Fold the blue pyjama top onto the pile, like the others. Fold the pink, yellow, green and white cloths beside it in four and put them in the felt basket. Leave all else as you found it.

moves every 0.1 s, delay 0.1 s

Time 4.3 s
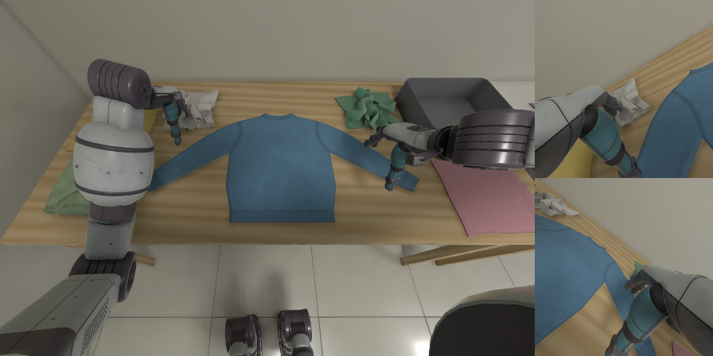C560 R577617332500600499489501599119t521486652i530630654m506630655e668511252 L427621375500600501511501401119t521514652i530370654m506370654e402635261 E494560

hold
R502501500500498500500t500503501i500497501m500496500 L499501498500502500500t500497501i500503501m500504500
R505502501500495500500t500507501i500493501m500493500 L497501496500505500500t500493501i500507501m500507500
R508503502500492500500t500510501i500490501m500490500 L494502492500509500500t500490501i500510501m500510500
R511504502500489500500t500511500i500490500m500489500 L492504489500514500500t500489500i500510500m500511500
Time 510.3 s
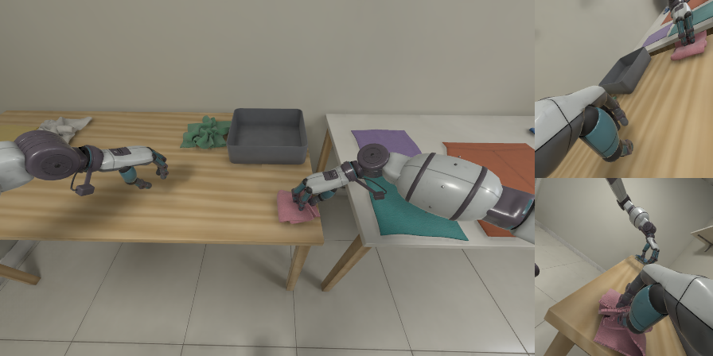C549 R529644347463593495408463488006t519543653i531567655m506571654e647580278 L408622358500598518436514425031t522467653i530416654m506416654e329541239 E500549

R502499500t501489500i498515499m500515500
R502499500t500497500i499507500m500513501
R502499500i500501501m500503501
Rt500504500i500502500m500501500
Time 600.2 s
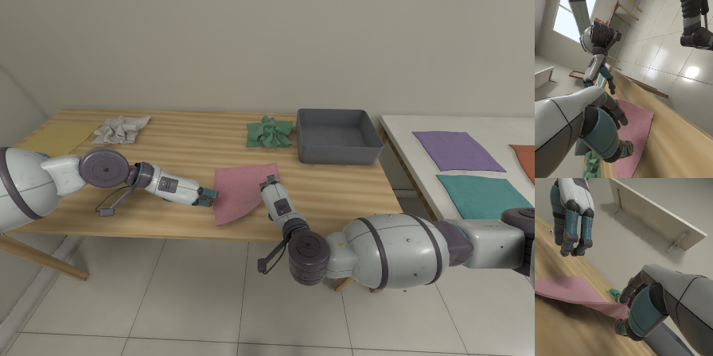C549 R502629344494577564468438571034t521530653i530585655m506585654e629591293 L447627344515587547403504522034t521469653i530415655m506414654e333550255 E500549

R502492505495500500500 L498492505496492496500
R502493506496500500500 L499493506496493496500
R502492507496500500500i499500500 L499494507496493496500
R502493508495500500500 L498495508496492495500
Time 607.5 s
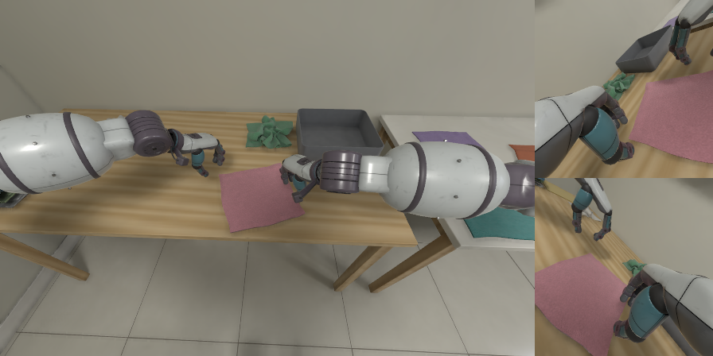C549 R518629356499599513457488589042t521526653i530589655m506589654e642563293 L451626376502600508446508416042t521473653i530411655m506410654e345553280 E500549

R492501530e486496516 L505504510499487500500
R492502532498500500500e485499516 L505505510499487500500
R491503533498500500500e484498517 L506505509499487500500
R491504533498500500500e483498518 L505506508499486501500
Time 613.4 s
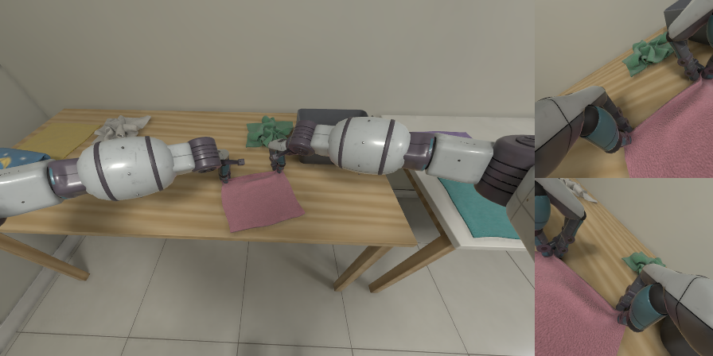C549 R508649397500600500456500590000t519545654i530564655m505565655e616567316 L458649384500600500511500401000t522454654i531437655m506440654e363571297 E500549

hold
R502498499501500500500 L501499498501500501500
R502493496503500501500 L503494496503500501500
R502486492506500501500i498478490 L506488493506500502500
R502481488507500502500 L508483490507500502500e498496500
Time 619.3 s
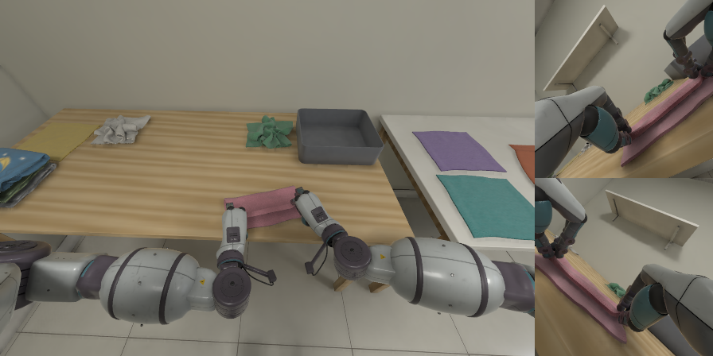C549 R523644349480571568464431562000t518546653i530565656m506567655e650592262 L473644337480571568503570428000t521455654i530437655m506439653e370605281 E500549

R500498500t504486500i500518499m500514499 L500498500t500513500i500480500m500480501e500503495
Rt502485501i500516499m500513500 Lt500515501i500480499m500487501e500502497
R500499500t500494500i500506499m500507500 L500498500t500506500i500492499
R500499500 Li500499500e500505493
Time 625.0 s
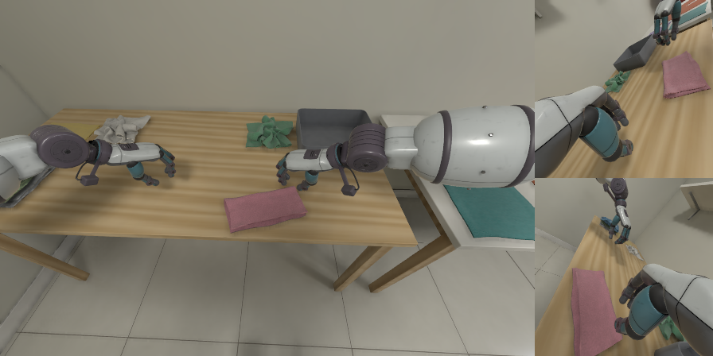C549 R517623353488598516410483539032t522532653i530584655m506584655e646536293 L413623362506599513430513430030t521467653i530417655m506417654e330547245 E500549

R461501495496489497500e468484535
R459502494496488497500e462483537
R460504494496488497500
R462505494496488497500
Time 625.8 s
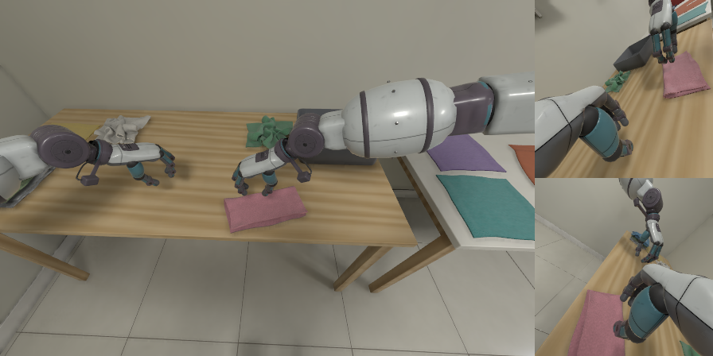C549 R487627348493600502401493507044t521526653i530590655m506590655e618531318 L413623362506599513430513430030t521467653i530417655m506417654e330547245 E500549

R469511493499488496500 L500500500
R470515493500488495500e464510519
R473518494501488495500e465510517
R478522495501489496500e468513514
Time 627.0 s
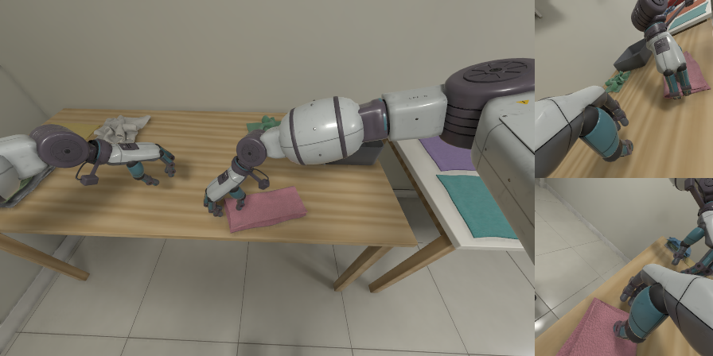C549 R467644343505600501403505476044t521526653i530590655m506590655e590543332 L413623362506599513430513430030t521467653i530417655m506417654e330547245 E500549

R501505500
R502508500
R502510501
R502510501
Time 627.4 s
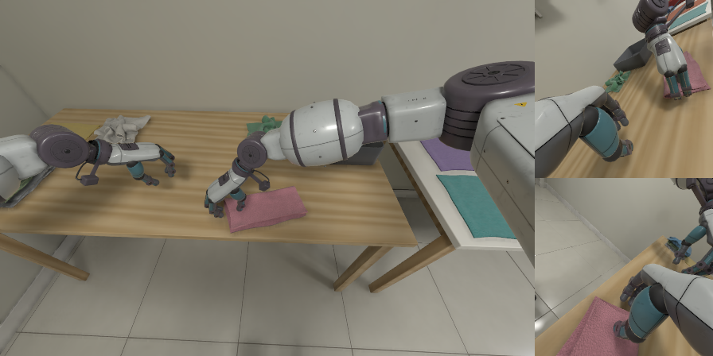C549 R467646343505600501403505476044t521526653i530590655m506590655e590545332 L413623362506599513430513430030t521467653i530417655m506417654e330547245 E500549

R501507501
hold
R500501500
hold
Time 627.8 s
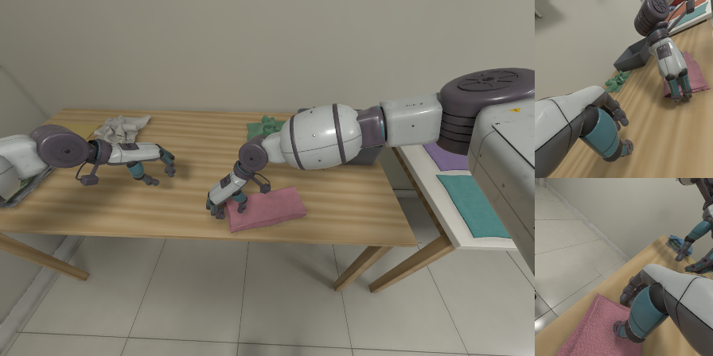C549 R468649343505600501403505476043t522526653i530590655m506590655e590547331 L413623362506599513430513430030t521467653i530417655m506417654e330547245 E500549

Rt499499500
Rt499501500i500498500m500498500
R501501500t500505500i500495500m500495500
R502501500500500501500t500504500m500495500
R503501501t500504500i500495500m500495500
Rt500504500i500495500m500495500
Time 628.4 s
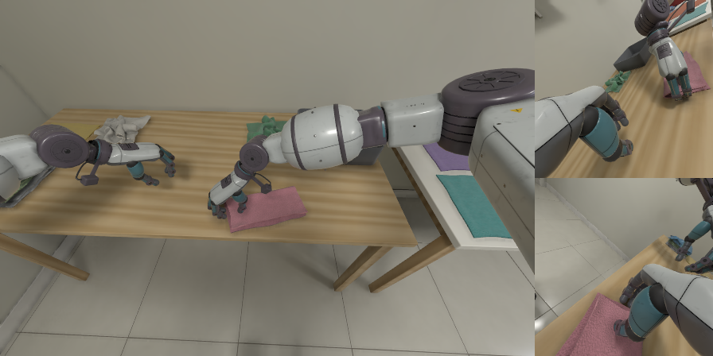C549 R468649343505600501403505476036t522529653i530586655m506586655e591547331 L413623362506599513430513430030t521467653i530417655m506417654e330547245 E500549

R502501501i500495500m500495500
R502501501500500501500t500503500i500495500m500495500
R502502500t499504500i500495500m500495500
R502502500t499504500i500495500m500495500
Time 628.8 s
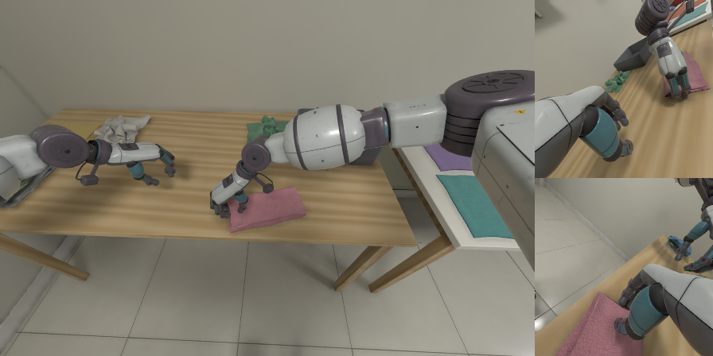C549 R469649344504600501403504476027t522532653i530580655m506580655e592547331 L413623362506599513430513430030t521467653i530417655m506417654e330547245 E500549

R503502501499500501500i500495500m500494500e502501499
R503502501t500504500i500494500m500494500
R502502501500500501500t500504500i500494500m500494500
R502502501t500504500i500494499m500494499
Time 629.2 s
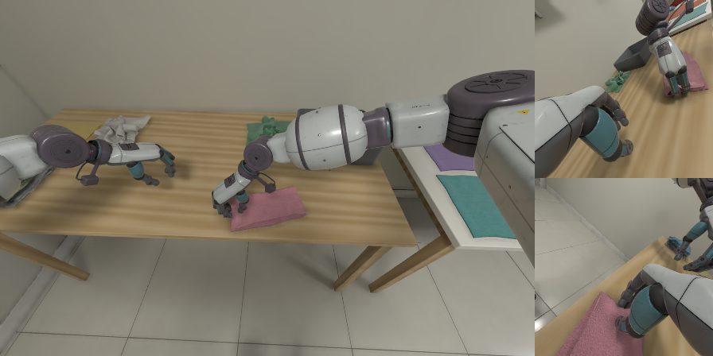C549 R470649344504600501403504476017t522536653i530574655m506573655e593547331 L413623362506599513430513430030t521467653i530417655m506417654e330547245 E500549

R503502501t500505500i500493499m500494499
R503503501499500501500t500506500i500494500m500494500
R503503501t499506500i500495500m500495500
R504503501t500502500i500499500m500494500
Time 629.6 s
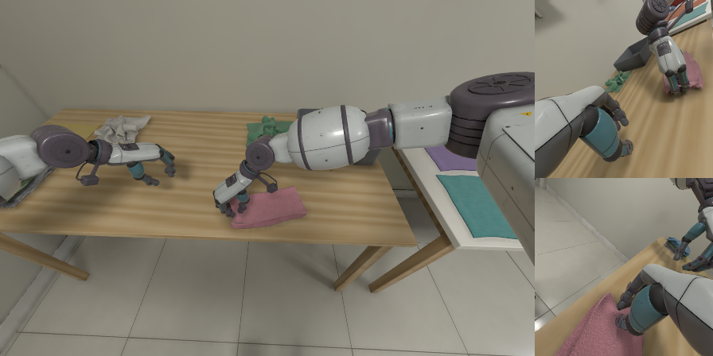C549 R471649344503600500403503476009t522539654i530569656m505568655e594548330 L413623362506599513430513430030t521467653i530417655m506417654e330547245 E500549

R504504501500500501500t500503499i500497499
R503504501t501514496i499489496m501494497
Rt502524492i499482493m501492495
Rt503531489i499478491m501490494
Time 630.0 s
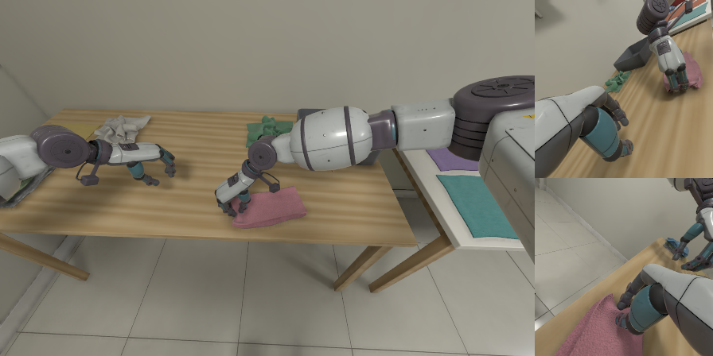C549 R472649344502600500403502476003t522542653i530566655m506564655e596549329 L413623362506599513430513430030t521467653i530417655m506417654e330547245 E500549

Ri499481492
hold
Rt502528489
Ri497482492m501491495
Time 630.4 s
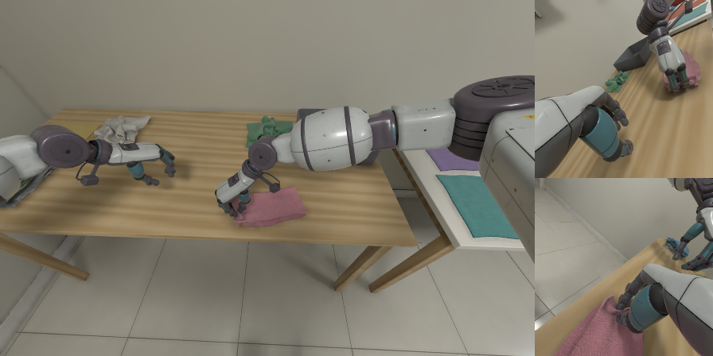C549 R472649344502600500403502476000t521545653i531564654m505563654e596549329 L413623362506599513430513430030t521467653i530417655m506417654e330547245 E500549

hold
Rt503528489
R501501500m501490495
R501497500500500502500
R501492500499500503500
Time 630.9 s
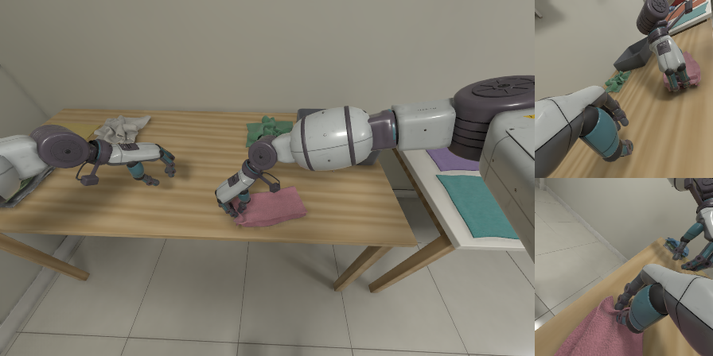C549 R472648344502600500403502476000t522545653i534562654m506563654e596548329 L413623362506599513430513430030t521467653i530417655m506417654e330547245 E500549

R501488500499500504500i494483493
R502485501499500505500
R505485501499500505500i496482492e515502493
R507488502499500504500t505529489i502481492e513501494
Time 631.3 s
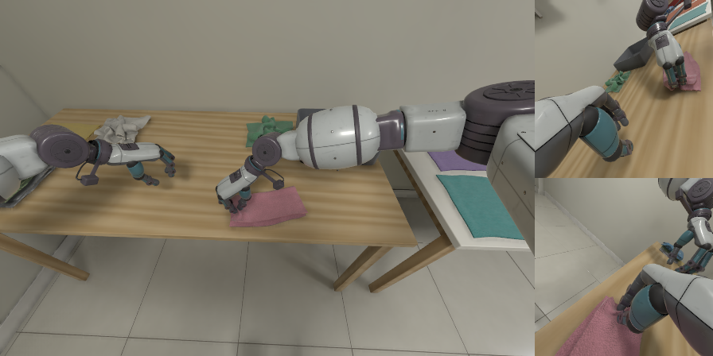C549 R472644344496600499403496476000t519545653i527563654m506562654e600550327 L413623362506599513430513430030t521467653i530417655m506417654e330547245 E500549

R506491502499500503500m501491496
R504496501
hold
Rt505530489m501491496
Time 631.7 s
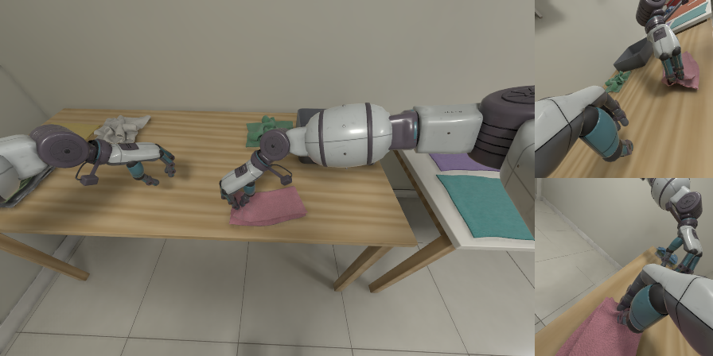C549 R474639345492600498403492476000t520545653i528563655m505561654e605550325 L413623362506599513430513430030t521467653i530417655m506417654e330547245 E500549

hold
R500500500i501480491
Rt505530488
hold
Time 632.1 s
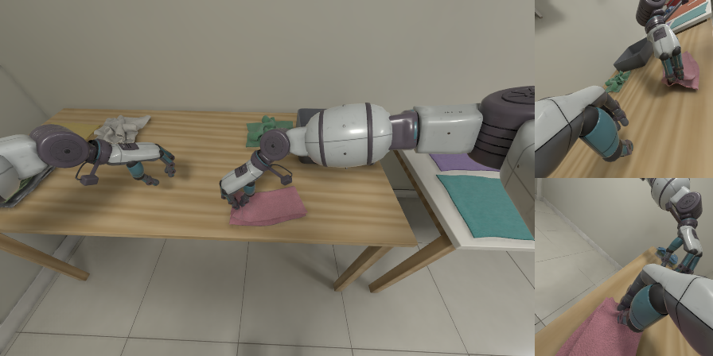C549 R475639345492600498403492476000t519545653i528563655m505561654e605550325 L413623362506599513430513430030t521467653i530417655m506417654e330547245 E500549

hold
hold
hold
R504498501499500501500
R508495502499500502500
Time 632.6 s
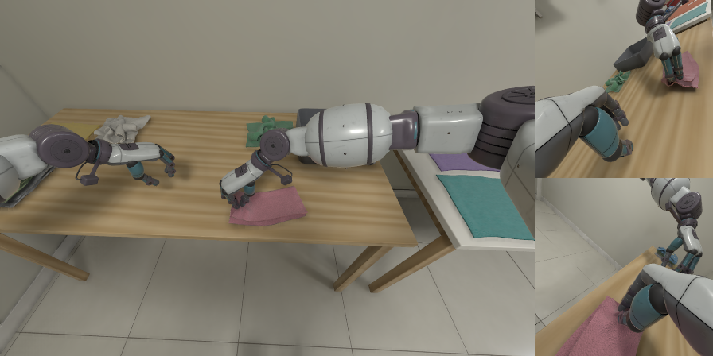C549 R475639345492600498403491476000t519545653i526563655m505561654e605550325 L413623362506599513430513430030t521467653i530417655m506417654e330547245 E500549

R512492503499500503500
R515490504499500504500
R516489504499500505500
R516490503499500504500e518504488
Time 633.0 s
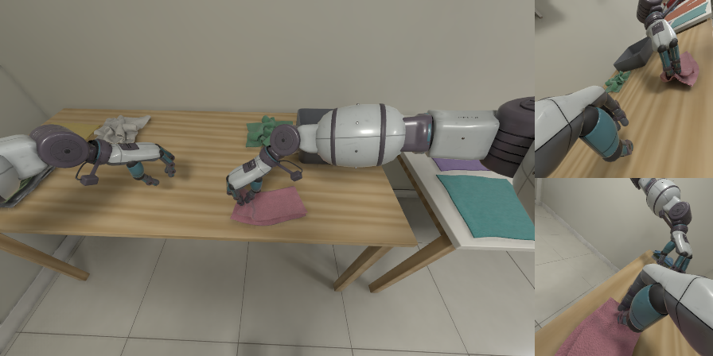C549 R480636346487599497404486476000t519545653i526563655m505561654e611552321 L413623362506599513430513430030t521467653i530417655m506417654e330547245 E500549

R515491503499500505500e516503489
R514490504498500506500m502490495e516507488
R514492503498500506500
R513491503498500506500
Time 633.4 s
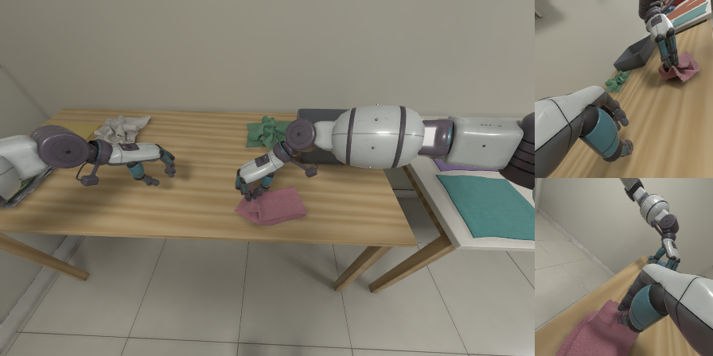C549 R486631348479598495405478477000t519545653i526563655m506561654e619555316 L413623362506599513430513430030t521467653i530417655m506417654e330547245 E500549

R513492503498500506500
R513493503498500506500
R512494503498500506500
R512495503498500507500
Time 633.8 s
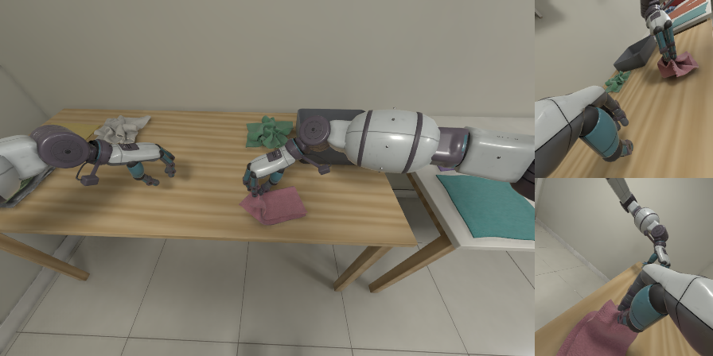C549 R491628349470595492408469477000t519545653i526563655m506561654e625560311 L413623362506599513430513430030t521467653i530417655m506417654e330547245 E500549

R513496504499500507500
R513497503499500506500
R510498502499500505500e507506492
R507499502499500504500
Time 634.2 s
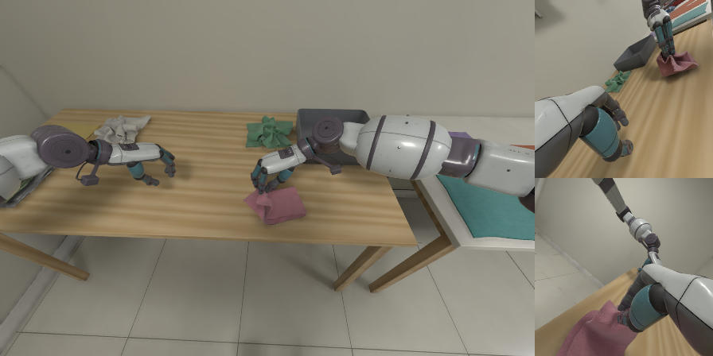C549 R495626350461592491411460478000t519545653i526563655m506562655e630565305 L413623362506599513430513430030t521467653i530417655m506417654e330547245 E500549

hold
hold
hold
hold
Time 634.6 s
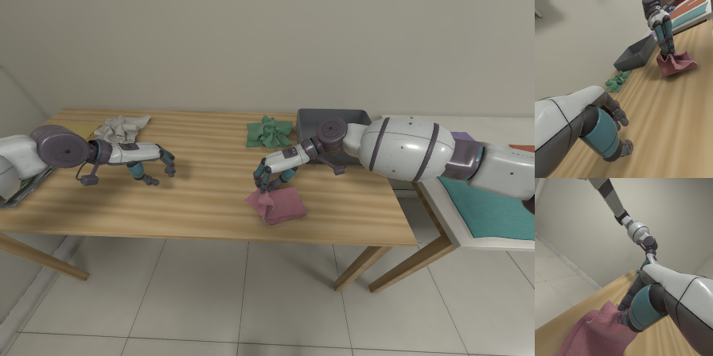C549 R497626350459591490412458478000t519545653i526563655m506562655e631566303 L413623362506599513430513430030t521467653i530417655m506417654e330547245 E500549

hold
hold
R503500501499500502500
R506501502499500503500
R510504502499500504500
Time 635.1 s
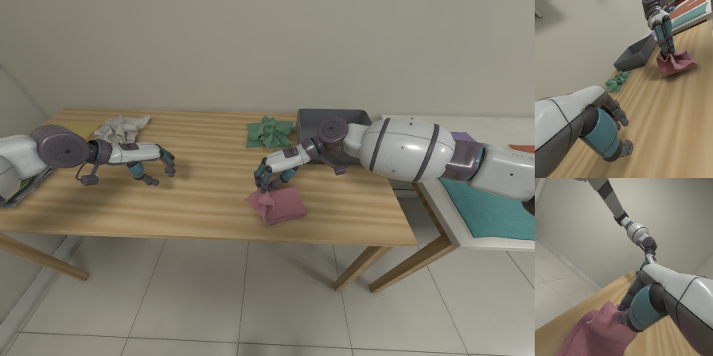C549 R497626351458590489413456479000t519545653i526563655m506562655e632567303 L413623362506599513430513430030t521467653i530417655m506417654e330547245 E500549

R512506502498500506500
R513508503498500507500
R514509503499500507500
R514511504499500507500
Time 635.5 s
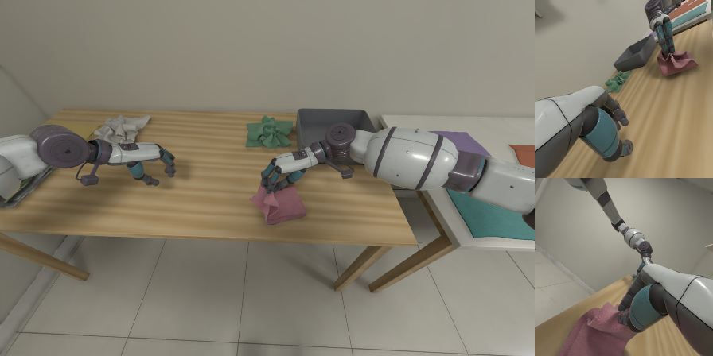C549 R502628352450586488417449480000t519545653i526563655m506562655e634572299 L413623362506599513430513430030t521467653i530417655m506417654e330547245 E500549

R514512503498500507500
R514514503498500506500e500524487
R514514504498500506500e498528486
R514515503499499505500e497527487
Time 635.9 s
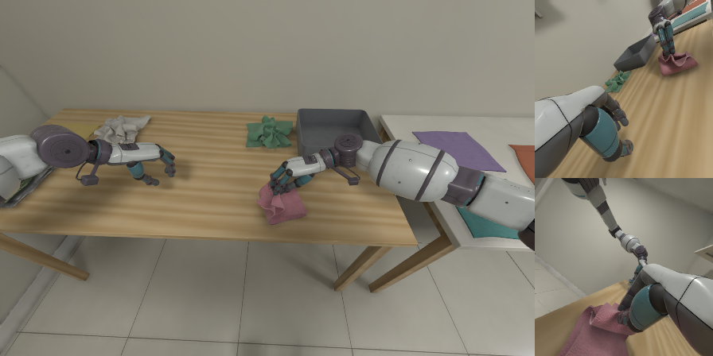C549 R508633353442580486422440481000t519545653i526563655m506562655e635581293 L413623362506599513430513430030t521467653i530417655m506417654e330547245 E500549

R514515503499500503500
R514514503499500502500
R514512504500500502500e499511492
R512510503e498513492
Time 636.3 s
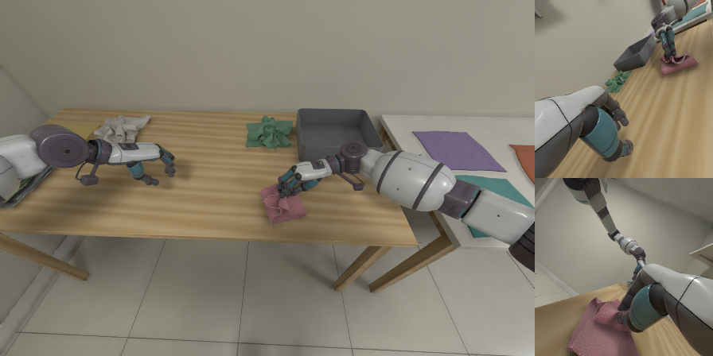C549 R514638355438577484425436481000t519545653i526563655m506562655e635589289 L413623362506599513430513430030t521467653i530417655m506417654e330547245 E500549

R509507502e498510494
hold
R501501500
hold
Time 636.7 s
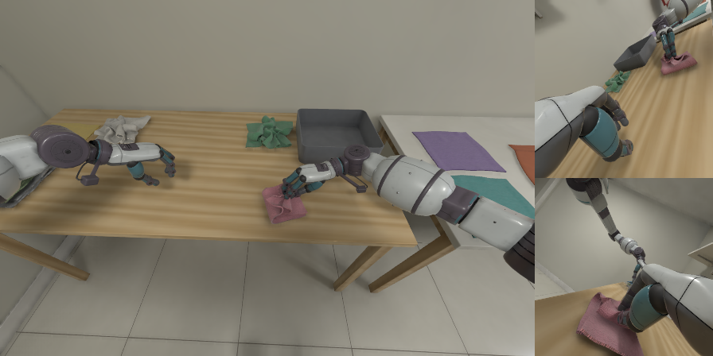C549 R517641356437576485426436481000t519545653i526563655m506562655e634593286 L413623362506599513430513430030t521467653i530417655m506417654e330547245 E500549

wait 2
Rt504521493i503488495m500497497
Rt503502498i502507500m500512500
Rt502490500i502517501m500518500
Rt501487500i501519500m500516500
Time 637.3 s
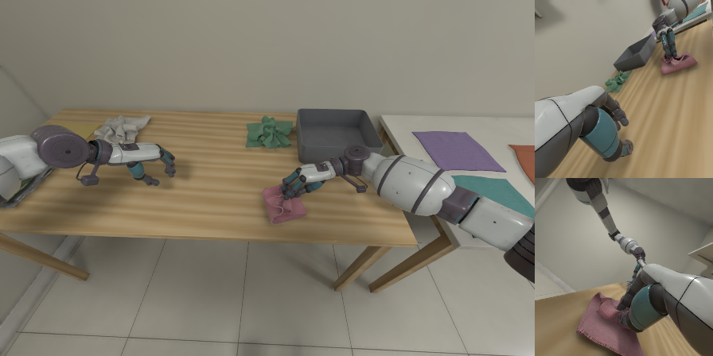C549 R517641356438577485426436481000t520545653i529565655m506565654e634593286 L413623362506599513430513430030t521467653i530417655m506417654e330547245 E500549

Rt501486501i501517499m500513500
Rt500494500i501507499m500506500
Rt500499500i500501500
hold
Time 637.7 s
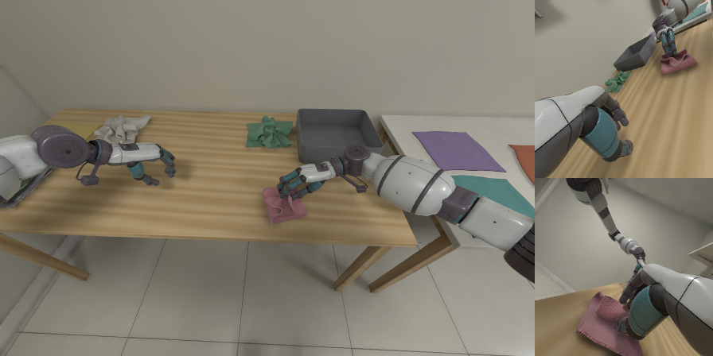C549 R517641356438577485426436481032t521532653i530585654m506583654e634593286 L413623362506599513430513430030t521467653i530417655m506417654e330547245 E500549

hold
hold
R500499500
hold
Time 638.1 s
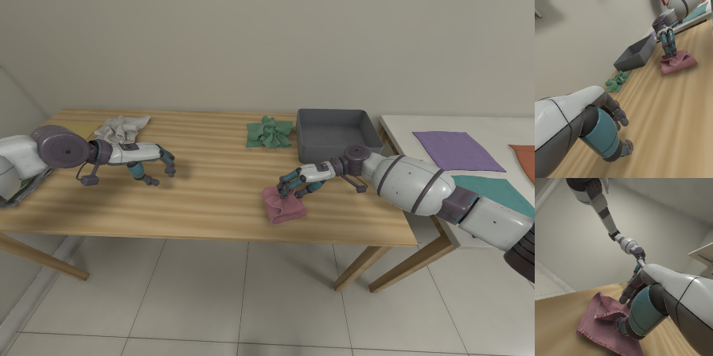C549 R517641356438577485426436481031t521532653i530583655m506583654e634593286 L413623362506599513430513430030t521467653i530417655m506417654e330547245 E500549

hold
hold
R500499500
hold
hold
